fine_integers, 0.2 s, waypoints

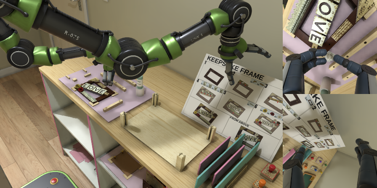R 721 -589 328, 61 -35 -71, 61 -36 71, 126, tips 0 -75 146, 12 74 147, -12 74 147. L 536 -2 54, -8 -6 -99, 82 57 -10, 14, tips 0 17 129, 12 -15 131, -12 -14 130. Base. Camera -78 -876 769, 56 58 -60, 73 -69 1
72102,-58947,32778,20935,12063,4986,12610,0,-7485,14559,1151,7367,14672,-1152,7367,14673,53551,-209,5434,-14305,-27436,1422,1444,0,1685,12892,1152,-1500,13126,-1151,-1439,13030,0,0,0

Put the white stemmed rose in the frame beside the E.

72115,-58962,32756,20942,12062,4986,12610,0,-7483,14560,1152,7360,14675,-1152,7360,14675,52409,161,5370,-14133,-27363,1597,58,0,795,12486,1151,-415,12535,-1151,-757,12722,-3,16,5
